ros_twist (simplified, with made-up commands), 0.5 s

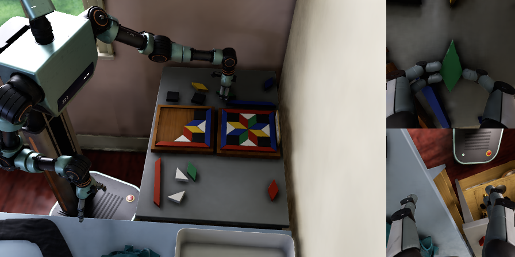R 262 -244 50, 0 0 -100, 0 100 0, 126, tips 0 -75 146, 12 74 147, -12 74 147. L 530 555 9, 0 0 -100, -6 100 0, 34, tips 0 29 129, 12 -23 130, -12 -22 130. Base. Camera 945 -822 1402, -26 60 -75, 92 39 -1

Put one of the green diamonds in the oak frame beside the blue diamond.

right_twist: {linear: {x: 0.000, y: 0.000, z: 0.000}, angular: {x: 0.00, y: 0.00, z: 0.00}}
right_gripper: {position: 0.126}
right_thumb: {thumb_x: 0.000, thumb_y: 0.000, thumb_z: 0.000}
right_index: {index_x: 0.000, index_y: 0.000, index_z: 0.000}
right_middle: {middle_x: 0.000, middle_y: 0.000, middle_z: 0.000}
left_twist: {linear: {x: -0.003, y: -0.007, z: 0.066}, angular: {x: 0.00, y: 0.00, z: 0.05}}
left_gripper: {position: 0.019}
left_thumb: {thumb_x: 0.000, thumb_y: 0.000, thumb_z: 0.000}
left_index: {index_x: 0.000, index_y: 0.003, index_z: 0.001}
left_middle: {middle_x: 0.000, middle_y: 0.002, middle_z: 0.001}
cmd_vel: {linear: {x: 0.000, y: 0.000}, angular: {z: 0.000}}
